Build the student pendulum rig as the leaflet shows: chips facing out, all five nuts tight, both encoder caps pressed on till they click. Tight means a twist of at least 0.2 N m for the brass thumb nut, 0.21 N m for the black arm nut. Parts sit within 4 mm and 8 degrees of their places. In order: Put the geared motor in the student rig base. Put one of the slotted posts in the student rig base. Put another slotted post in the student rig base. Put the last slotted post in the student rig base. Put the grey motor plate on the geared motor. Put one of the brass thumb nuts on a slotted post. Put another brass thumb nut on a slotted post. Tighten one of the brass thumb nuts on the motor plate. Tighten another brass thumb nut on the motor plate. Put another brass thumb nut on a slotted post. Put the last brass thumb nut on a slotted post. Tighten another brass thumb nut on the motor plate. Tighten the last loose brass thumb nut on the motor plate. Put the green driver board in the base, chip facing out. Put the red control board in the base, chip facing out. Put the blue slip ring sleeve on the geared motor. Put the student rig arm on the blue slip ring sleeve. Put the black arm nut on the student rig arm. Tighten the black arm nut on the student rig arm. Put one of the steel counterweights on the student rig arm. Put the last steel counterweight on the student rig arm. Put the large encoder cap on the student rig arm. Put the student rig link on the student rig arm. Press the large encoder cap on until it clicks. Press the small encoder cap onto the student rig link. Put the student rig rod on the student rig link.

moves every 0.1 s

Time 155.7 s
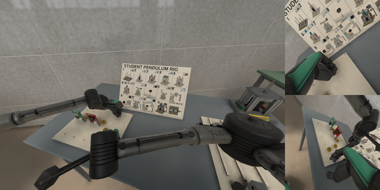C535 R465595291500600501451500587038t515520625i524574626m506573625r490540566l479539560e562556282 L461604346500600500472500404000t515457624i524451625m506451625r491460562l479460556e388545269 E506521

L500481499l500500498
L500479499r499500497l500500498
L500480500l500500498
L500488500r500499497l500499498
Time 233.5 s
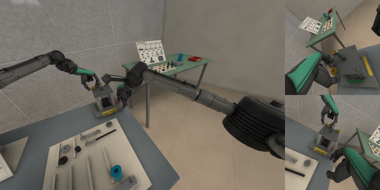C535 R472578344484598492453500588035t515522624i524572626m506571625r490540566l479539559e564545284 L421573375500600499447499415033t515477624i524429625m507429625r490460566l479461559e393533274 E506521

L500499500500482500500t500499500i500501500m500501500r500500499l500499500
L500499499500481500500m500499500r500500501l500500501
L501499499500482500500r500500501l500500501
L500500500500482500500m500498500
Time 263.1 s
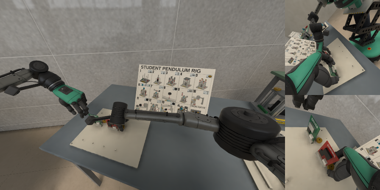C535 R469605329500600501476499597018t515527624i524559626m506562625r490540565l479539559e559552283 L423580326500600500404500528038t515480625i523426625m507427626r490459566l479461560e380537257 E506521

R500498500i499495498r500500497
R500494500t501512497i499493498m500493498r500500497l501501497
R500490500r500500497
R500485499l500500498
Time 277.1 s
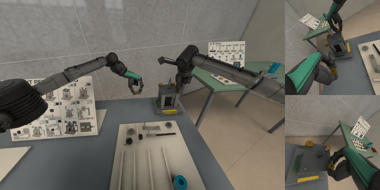C535 R550570364502600500544499590016t514529624i524559625m506561625r490543556l478542551e590536275 L490578366508599485412500453016t516471625i524441626m506438625r490457556l478458551e421534292 E506521

hold
hold
R500501500
R500502500t501512497i499495499m500493497
R500501498500500501500t500504499i500498499m500498499 Lt499488496i499504498
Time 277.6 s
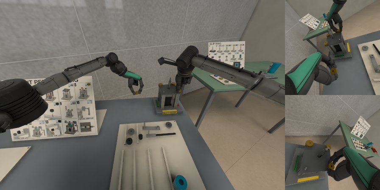C535 R550571364502600500544499590017t514528624i524559626m506562625r490543556l478542551e590537275 L490578366508599485412500453016t516471625i524441626m506438625r490457556l478458551e421534292 E506521

R501499497t500499500i500501500m500501500
R499500498t500498500i500501500
R497500499t500498500i499501500m500501500
R494500501t500497500i500502500m500501500
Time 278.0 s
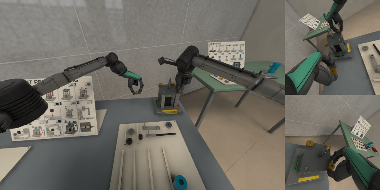C535 R549571364501600500544500590022t515527624i524561626m506565626r490543556l478542551e591537275 L490578366508599485412500453016t514471624i524441625m506438625r490457556l478458551e421534292 E506521

R490499502t500495500i500507499m500505499r500499501l500499501e493496504
R485499499t500495500i500510499m500507499r500500503
R487499493t500498500m500506499r500499504l501498505
R509499483i500504500l501499504
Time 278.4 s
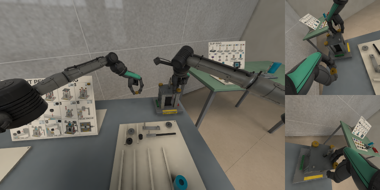C535 R545570363501600500544500590036t514522624i524571625m507575625r490542560l478540554e589536276 L490578365508599485412500453016t514471624i524441625m506438625r490457556l478458551e421534292 E506521

R532499479r501497504
R535500496m499493499r500498504l500500502
R521500517499500501500i498493499m499493499r500499505 L502498498500500500500
R492499528i499496500m500497500r500500502l500500502e476495515 L500499499t501487497
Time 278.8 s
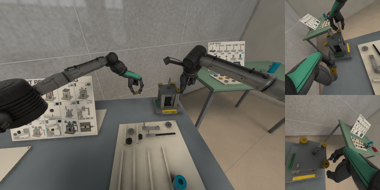C535 R555570365500600500544500590034t514522624i524571625m506571625r490540565l478539557e594537273 L490577366508599485412500453016t514471624i524441625m506438625r490457556l478458551e420534292 E506521

R471500524r500500502
R467499503t502501500l501500502
R478500482t507507500
R508500471i500501500
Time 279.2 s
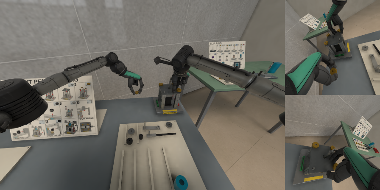C535 R544571363500600500543500590034t515522624i524570625m507572625r490540566l479539559e588536276 L490578365508598485412500453016t515471624i524441625m506438625r490457556l478458551e421534292 E506521

R533499474t501501500
R536500495
R520500517i498493499m499494499e496496503
R492499528m500499500
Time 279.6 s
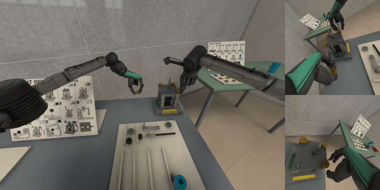C535 R555570365500600500544500590033t516523624i524571625m506571625r490540566l479539559e594537273 L490577365508599485412500453016t515471624i524441625m506438625r490457556l478458551e420534292 E506521

R471499524i500499500
R467500503t502501500
R478500483t506507500
R508500471
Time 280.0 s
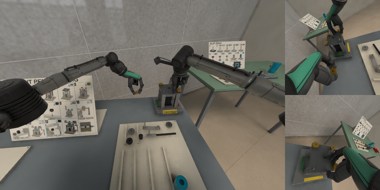C535 R545571363500600500543500590034t515522624i524571625m507572625r490540566l479539559e588536276 L490577365508598485412500453016t515471624i524441625m506438625r490457556l478458551e421534292 E506521

R533498473t500501500e536500478
R536500495
R520500517m499494499
R491499528m500499500
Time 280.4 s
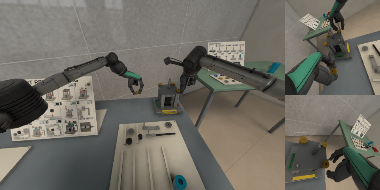C535 R555571365500600500544500590033t515523624i524571626m506571625r490540566l479539559e594537273 L490577366508599485412500453016t515471624i524441625m506438625r490457556l478458551e421534292 E506521

R471500524
R467500503t502501500 L499500501
R478499483t507507500
R508499471e525500486
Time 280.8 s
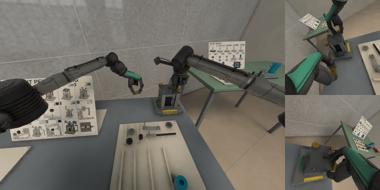C535 R545571363500600500543500590034t515522625i524571625m507572626r490540566l479539559e588536277 L490578366508598485412500453016t515471624i524441625m506438625r490457556l478458551e422534292 E506521

R533499473t500501500e536500478
R536500494
R520501517m499494498
R491499529m499499500
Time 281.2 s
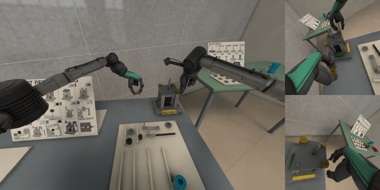C535 R555571365500600500544500590033t515523624i524571626m507571625r490540566l479539559e594537273 L490578366508599485412500453016t515471624i524441625m506438625r490457556l478458551e421535292 E506521

R470500524
R467499503
R478499482t508507500
R508500471t502502500e526500486
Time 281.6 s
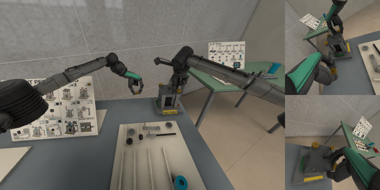C535 R545571363500600500543500590034t515523625i524571625m506572626r490540566l479539559e588537277 L490578366508598485412500453016t515471624i524441625m506438625r490457556l478458551e422534292 E506521

R533500474
R536500495m499494498
R520500515m500494498
R491499519m500499500
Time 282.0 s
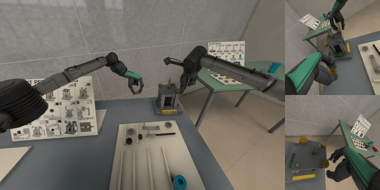C535 R555571364500600500544500590033t515523625i524571626m506571625r490540566l479539559e595537273 L490577366508599485412500453016t515471624i524441625m506438625r490457556l478458551e421534292 E506521

R471500511
R475499504
R491499501
hold
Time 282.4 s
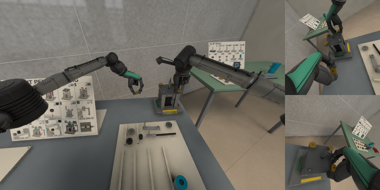C535 R547571366500600500544500590033t515522625i524571625m506571626r490540566l479539559e589537276 L490578366508599485412500453016t515471624i524441625m506438625r490457556l478458551e421534292 E506521

hold
R492500495
R488500489
R507500481e518499490
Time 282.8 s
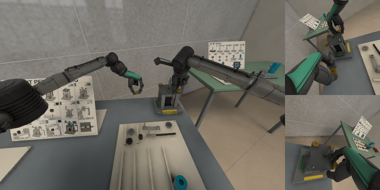C535 R545571363500600500543500590035t515522625i524571625m506574626r490540566l479539559e589537276 L490578366508598485412500453016t515471624i524441625m506438625r490457556l478458551e421534292 E506521

R532499478m500499499e532499481
R536500495m499492498e520500487
R521500517m499493498e496499502
R492499528m500499500
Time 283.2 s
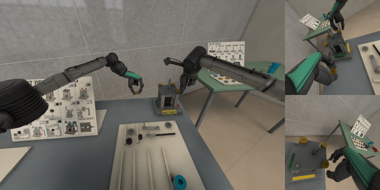C535 R555571365500600500544500590033t515523625i524571626m506570625r490540566l479539559e594537273 L490577366508599485412500453016t515471624i524441625m506438625r490457556l478458551e421534293 E506521

R470501524
R467500503
R478499483t506507499
R508499471 Lt502488497i499503499
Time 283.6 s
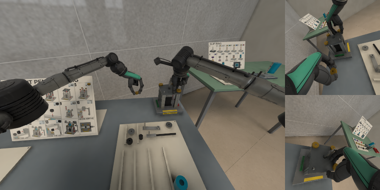C535 R545571363500600500543500590033t515523624i524571625m506572625r490540566l479539559e588537277 L490578366508598485412500453016t515471624i524441625m506438625r490457556l478458551e422534292 E506521

R533499473t500501500e536501479
R536501495e521499487
R520501517t500499500m499494498e496498503
R491498528m500499500
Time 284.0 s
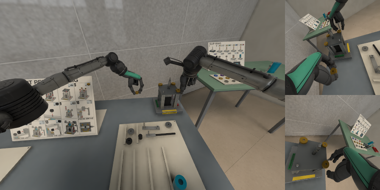C535 R555571365500600500544500590033t515523624i524571626m506571625r490540566l479539559e594536273 L490577366508599485412500453016t516471625i523441625m506438625r490457556l478458551e421534292 E506521

R471500524
R467499503t502501500
R478499482t506507500
R508500471t501503500
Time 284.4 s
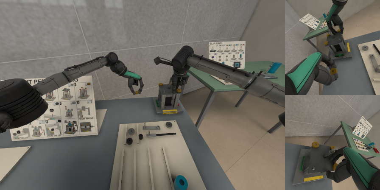C535 R545571363500600500543500590034t516522624i524571625m507572626r490540566l479539559e588536276 L490578365508598485412500453016t516471625i523441625m506438625r490457556l478458551e421534292 E506521

R533499474t500501500e535501479 Lt499488497
R536501495e521499487
R520501517m499494498e496498503
R491499528m500499499e474497516
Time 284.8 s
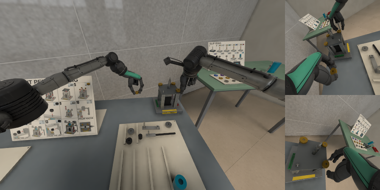C535 R555571364500600500544500590033t515523624i524571626m506571625r490540566l479539559e595536273 L490577366508599485412500453016t515471625i523441625m506438625r490457556l478458551e421534292 E506521

R471499524e466496519
R467499503
R478500482t507507500
R508500471t502503500
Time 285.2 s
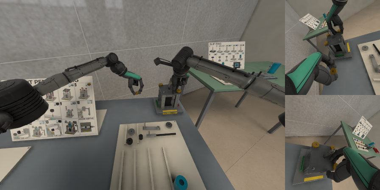C535 R545571363500600500543500590034t516522624i524571625m507572625r490540566l479539559e588536277 L490578366508598485412500453016t515471625i523441625m506438625r490457556l478458551e422534292 E506521

R533499474t500501500
R536500495t499500500m498494499
R520500517m499494499
R491499528m500499500e475494516
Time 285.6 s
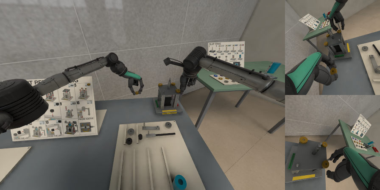C535 R555571365500600500544500590033t515523624i524571626m506571625r490540566l479539559e594538273 L490578366508599485412500453016t515471625i523441625m506438625r490457556l478458551e421534292 E506521

R470500524
R467500503
R478499482t507507500
R508499471t502503500
